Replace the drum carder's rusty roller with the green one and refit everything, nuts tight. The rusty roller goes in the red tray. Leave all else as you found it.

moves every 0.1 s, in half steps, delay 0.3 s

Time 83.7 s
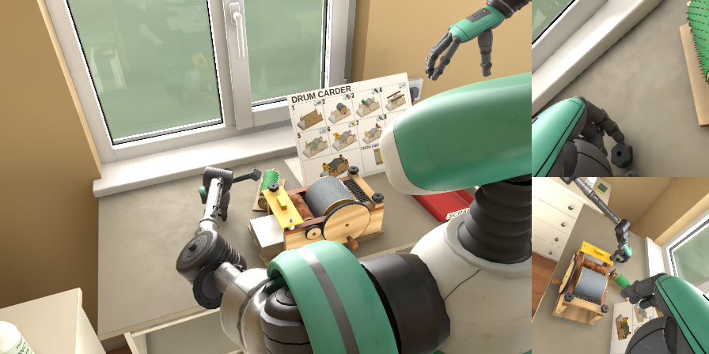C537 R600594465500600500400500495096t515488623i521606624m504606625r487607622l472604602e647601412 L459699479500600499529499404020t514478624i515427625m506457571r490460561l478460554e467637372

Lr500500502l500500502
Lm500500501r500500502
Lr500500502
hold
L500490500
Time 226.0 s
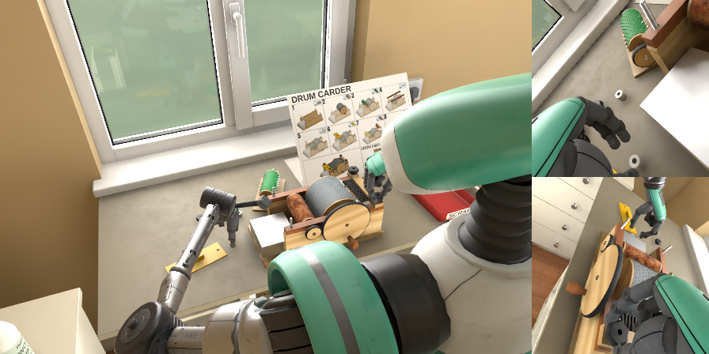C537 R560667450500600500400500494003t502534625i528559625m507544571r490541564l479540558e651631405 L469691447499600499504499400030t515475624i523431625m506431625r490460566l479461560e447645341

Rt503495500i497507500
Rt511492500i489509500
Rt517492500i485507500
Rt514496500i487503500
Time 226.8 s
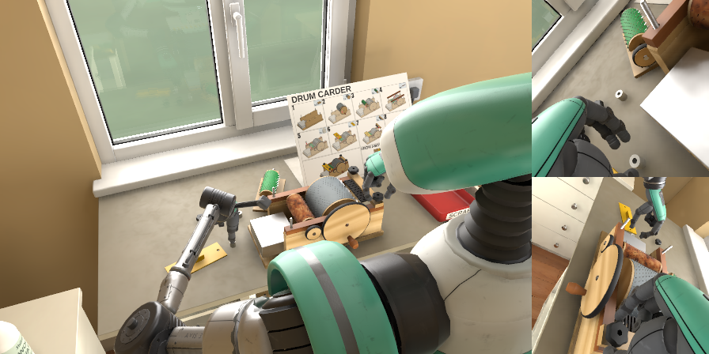C537 R560667450500600500400500493016t516526624i515570625m507544571r490541564l479540558e651631405 L469691447499600499504499400030t515475624i523431625m506431625r490460566l479461560e447645341

Rt498508499
Rt496509498i503491498
Rt495509498i504490497
Rt495511498i506490497
Rt495512498i506489497
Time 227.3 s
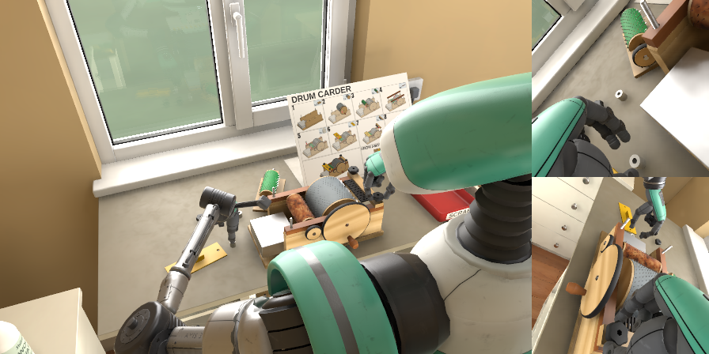C537 R560667450500600500400500493011t515529624i516567626m507544571r490541564l479540558e651631405 L469691447499600499504499400030t515475624i523431625m506431625r490460566l479461560e447645341

Rt496513499i505489498
Rt497513499i503489498
Rt499513499i501490498
Rt496503499i503499500
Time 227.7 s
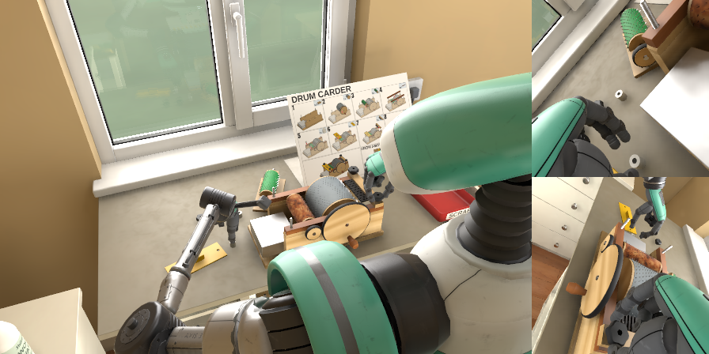C537 R560667450500600500400500493008t507531624i524564625m507544571r490541564l479540558e651631405 L469691447499600499504499400030t515475624i523431625m506431625r490460566l479461560e447645341

Rt495500499i504502500
Ri504504500
Rt500496500i500506500
Rt508492500i493508500
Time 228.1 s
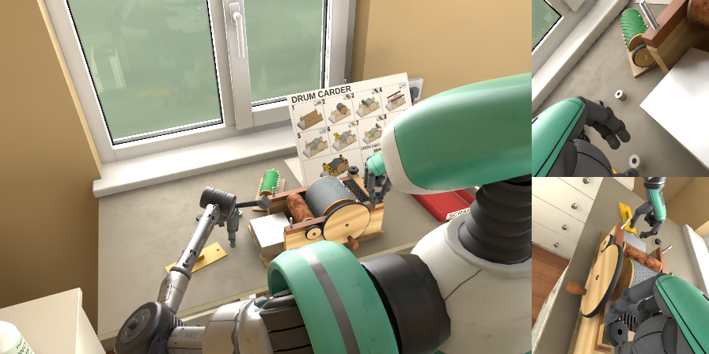C537 R560667450500600500400500493004t499533624i530560625m507544571r490541564l479540558e651631405 L469691447499600499504499400030t515475624i523431625m506431625r490460566l479461560e447645341

Rt515491500i486508500
Rt516494500i485506500
Rt511500500i490500500
Rt505506499i496494499
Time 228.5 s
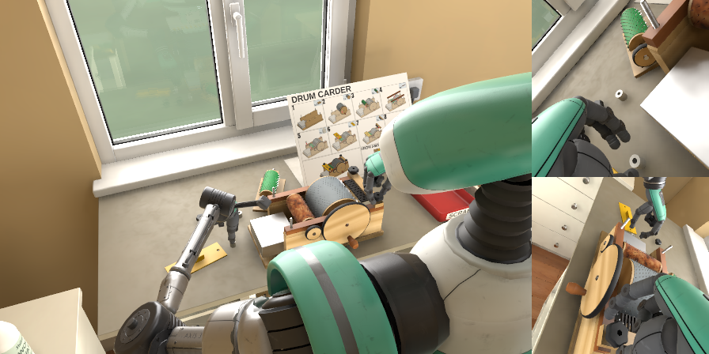C537 R560667450500600500400500493012t503528624i527568625m507544571r490541564l479540558e651631405 L469691447499600499504499400030t515475624i523431625m506431625r490460566l479461560e447645341

Rt501511498i500489498
Rt499510498i502489498
Rt498509498
Rt497508498i503491498
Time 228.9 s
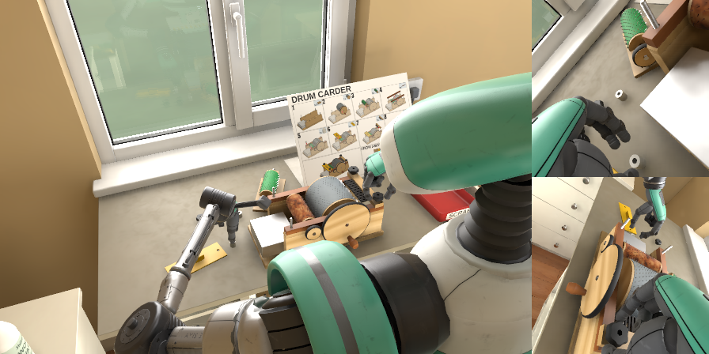C537 R560667450500600500400500493013t516528624i515568625m507544571r490541564l479540558e651631405 L469691447499600499504499400030t515475624i523431625m506431625r490460566l479461560e447645341

Rt496509498i504491498
Rt495510498i505490498
Rt494511498i505489498
Rt495513499i505489498
